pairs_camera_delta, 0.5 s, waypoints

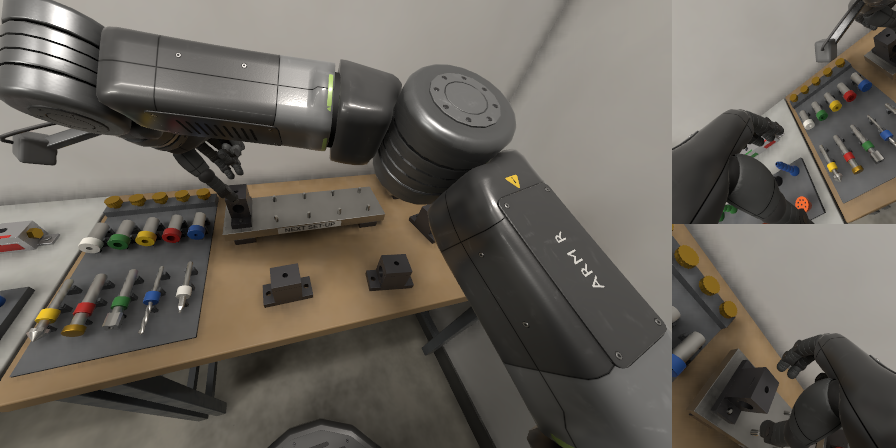R -183 -73 393, 33 57 75, -26 -71 66, 57, tips 15 10 125, 24 83 125, 6 83 126, -10 40 66, -22 39 59. L -386 27 141, -7 69 72, 24 71 -66, 96, tips 15 12 123, 21 -106 124, 4 -106 125, -13 -107 122, -28 -104 102. Base. Head -15 31. Camera 360, 7 -69 -72

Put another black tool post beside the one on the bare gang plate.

R: position x=+40 y=+32 z=-41 rotation rx=-10.1 ry=-24.4 rz=-17.5 grip=+1 thumb thumb_x=+0 thumb_y=+0 thumb_z=+0 index index_x=+0 index_y=+0 index_z=+0 middle middle_x=+0 middle_y=+0 middle_z=+0 ring ring_x=+0 ring_y=+0 ring_z=-1 little little_x=+0 little_y=+0 little_z=+0 | L: position x=+1 y=+0 z=+0 | base forward=+0 left=+0 turn_left=+0.0
